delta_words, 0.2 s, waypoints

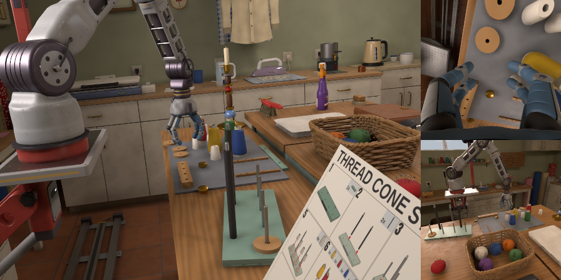R -114 370 1362, 1 100 0, 87 0 50, 60, tips 18 -38 147, 18 38 146, -18 39 147, -18 -38 146. Base. Camera 458, -2 27 96, 100 8 0

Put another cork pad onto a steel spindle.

R left 24 down 21 away 37 cw 5 close 1t500499500i500500500m500500500r500500500 B500500500
